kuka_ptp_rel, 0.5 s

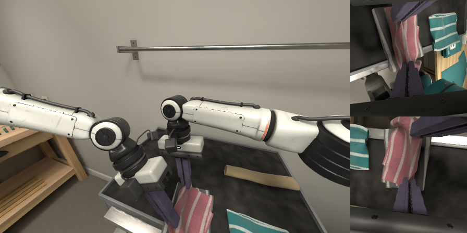R joints 99 -6 -93 72 106 -102 -96, 398 50 1022, -15 -19 -97, 8 98 -20, 4. L joints 128 51 -126 135 127 -44 55, 288 66 1038, -12 -54 -83, -7 -83 55, 3. Torso joints 402. Base. Head 15 28. Camera 158 24 1399, 85 23 -47, 26 -97 0

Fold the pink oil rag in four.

R: PTP_REL {A1 -2.40, A2 -2.64, A3 -2.07, A4 -2.64, A5 -1.97, A6 1.11, A7 -0.25}
R: GRIP(4.1)
L: PTP_REL {A1 -9.11, A2 7.92, A3 0.05, A4 0.35, A5 -3.80, A6 2.47, A7 -7.23}
L: GRIP(4.0)
